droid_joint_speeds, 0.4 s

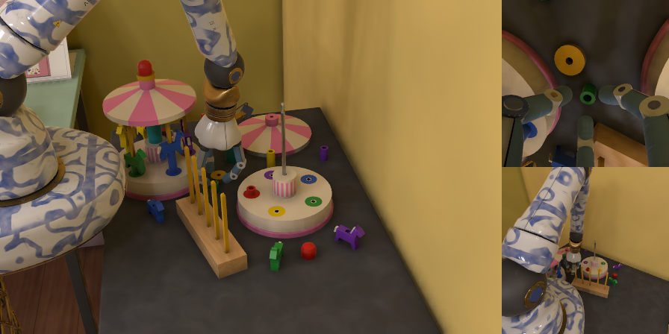R joints -7 46 17 117 -9 23 105, 397 174 41, -13 11 -98, 20 -97 -14, 33, tips 0 -24 147, 21 12 147, -21 12 147. Torso joints 570. Base. Camera 313 -905 759, 12 83 -55, 98 -18 -4

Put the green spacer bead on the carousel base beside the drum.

[-0.03, 0.11, -0.04, -0.03, -0.01, -0.08, -0.01, 0.83, 0.000, 0.012, 0.000, -0.010, -0.008, 0.000, 0.012, -0.007, 0.000, 0.000, 0.000, 0.000, 0.000]
